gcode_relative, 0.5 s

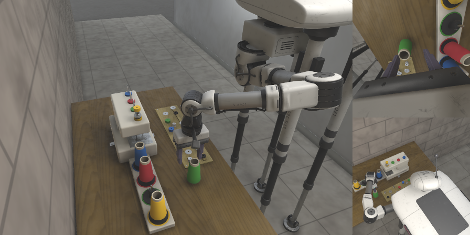R 577 195 132, 1 1 -100, 100 -1 1, 63. Base. Camera 846 795 775, -28 -76 -58, -94 34 0

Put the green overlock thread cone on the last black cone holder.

G91 G1 X-17.3 Y-3.7 Z1.5
